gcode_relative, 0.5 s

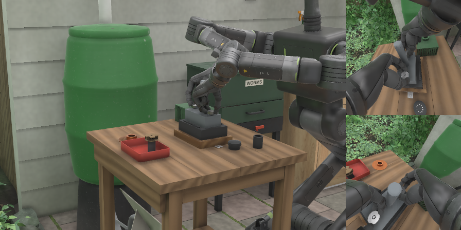R 532 -50 118, 31 13 -94, 42 -91 1, 18, tips 15 30 124, 24 63 125, 6 63 125, -10 43 56, -22 42 51. L 534 47 118, -31 -15 -94, -41 91 -1, 18, tips 17 -30 124, 24 -62 125, 6 -63 124, -10 -42 56, -22 -42 51. Base. Camera 1424 1340 519, -48 -84 -26, -87 50 1

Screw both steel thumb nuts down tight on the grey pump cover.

T1 G91 G1 X0.0 Y0.5 Z0.0 A0.4 B-0.1 C-0.1 S4.0
T1 M100 (thumb) -2.5 -14.7 4.2
T1 M100 (index) 1.3 7.3 2.4
T1 M100 (middle) 0.4 5.7 2.3
T2 G91 G1 X0.0 Y0.0 Z0.0 A0.3 B0.0 C0.1 S3.7
T2 M100 (thumb) -0.1 13.4 4.1
T2 M100 (index) 1.7 -6.9 2.0
T2 M100 (middle) 0.1 -5.5 1.8
T2 M100 (ring) 0.5 -1.5 -0.6
